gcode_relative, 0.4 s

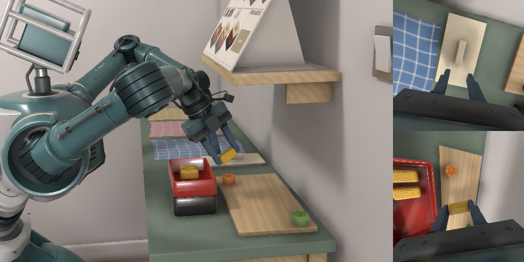R 461 -124 919, 49 -1 -87, 85 22 48, 45. L 494 162 850, 25 -1 -97, -5 -100 0, 39. Base. Camera 193 -1305 1281, 16 96 -24, 99 -17 -2

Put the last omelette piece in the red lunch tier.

T1 G91 G1 X-42.7 Y0.7 Z6.3 A2.2 B11.9 C-5.9 S43.4
